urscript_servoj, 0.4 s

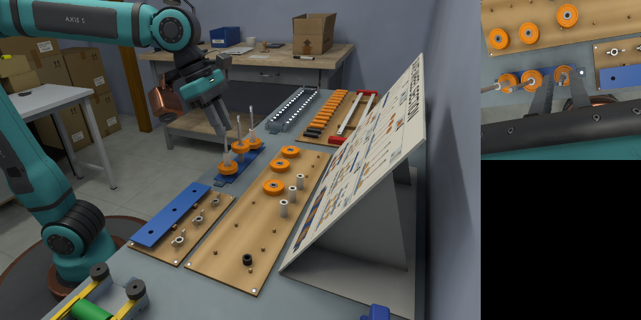R joints -20 -17 115 -8 60 -160, 543 144 122, 38 1 -92, 4 -100 0, 25. Camera 869 -404 397, -41 77 -49, 90 43 -6
servoj([-0.3415, -0.2929, 2.0125, -0.1319, 1.0513, -2.7940])
rq_move(198)

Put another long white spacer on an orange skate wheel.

servoj([-0.2890, -0.1468, 1.8510, -0.1232, 1.0670, -2.8144])
rq_move(184)
